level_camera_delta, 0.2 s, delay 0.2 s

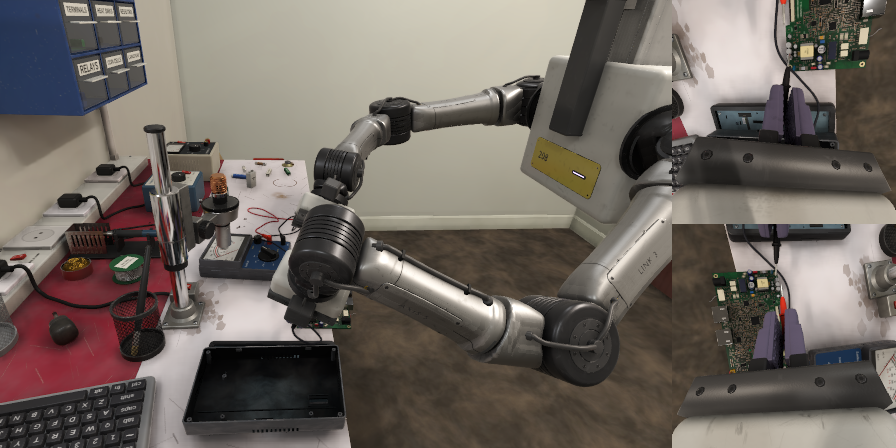R -25 362 578, -24 69 -68, -94 -34 -2, 7. L -33 377 457, -20 88 43, 93 31 -20, 7. Base. Camera 438, 2 45 89, 100 -5 0

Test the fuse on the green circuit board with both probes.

R498492503512481522493 L502495502493526522493 B500500500
